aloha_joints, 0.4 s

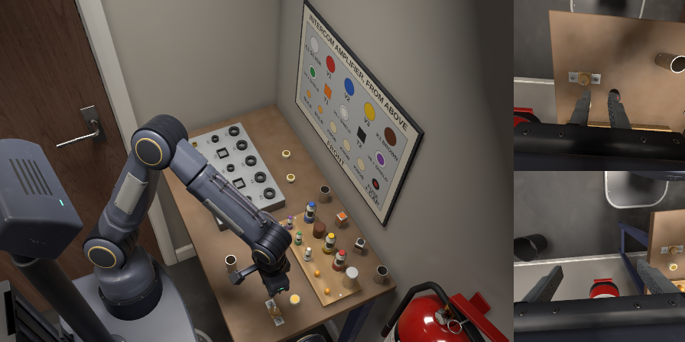R joints -19 -7 -18 107 -22 80 3, 330 -302 220, 1 1 -100, -3 100 1, 110. L joints -31 36 11 100 -25 61 57, 383 -24 102, 0 1 -100, -2 100 1, 25. Torso joints 495. Camera 166 -464 1224, 23 56 -80, 92 -39 0
[-0.540, 0.622, 0.193, 1.752, -0.442, 1.060, 1.003, 0.23, -0.337, -0.122, -0.322, 1.874, -0.391, 1.396, 0.059, 1.00, 0.495]

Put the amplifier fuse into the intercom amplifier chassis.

[-0.589, 0.754, 0.174, 1.711, -0.468, 0.978, 1.071, 0.23, -0.337, -0.123, -0.322, 1.875, -0.391, 1.397, 0.060, 1.00, 0.495]
